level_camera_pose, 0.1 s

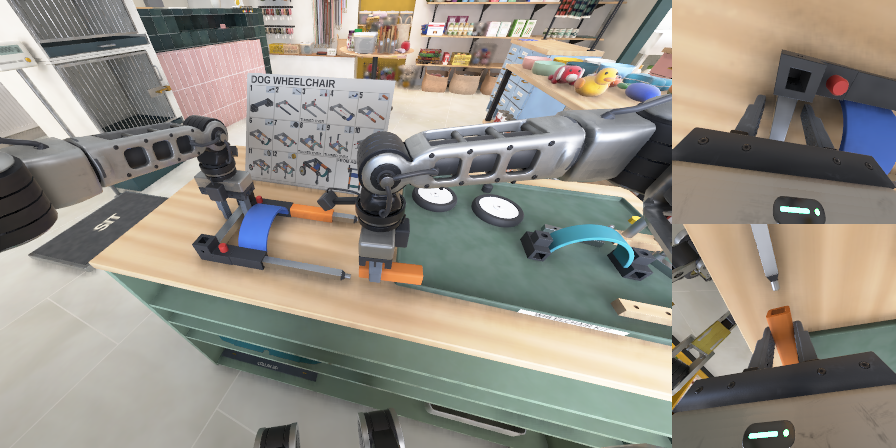R 73 347 251, 8 100 -2, 20 0 98, 27. L -250 387 443, 0 100 0, 98 0 -21, 50. Base. Head -7 43. Camera 403, 0 69 73, 100 0 0
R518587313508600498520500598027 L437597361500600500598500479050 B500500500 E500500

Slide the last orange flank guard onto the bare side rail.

R518589313507600498520500598000
